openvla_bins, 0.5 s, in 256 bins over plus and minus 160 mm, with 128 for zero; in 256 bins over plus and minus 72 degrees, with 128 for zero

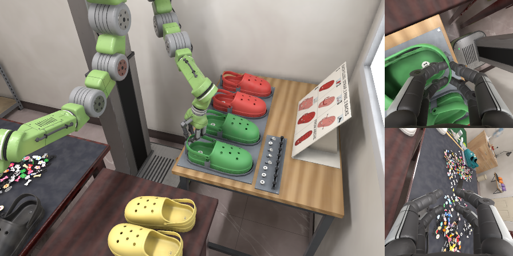R -635 232 738, -67 74 5, -72 -62 -30, 21, tips 18 -19 147, 18 19 147, -18 19 147, -18 -19 147. L -3 35 1187, -19 67 72, -70 -60 38, 0, tips 18 7 146, 18 -8 145, -18 -7 146, -18 7 146. Base. Camera 898, -3 -75 -66

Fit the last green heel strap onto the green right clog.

128 128 128 128 128 128 44 128 128 128 128 128 128 128 128 128 128 128 128 128 133 132 128 128 128 0 129 144 137 127 104 143 127 103 142 127 154 143 128 128 128
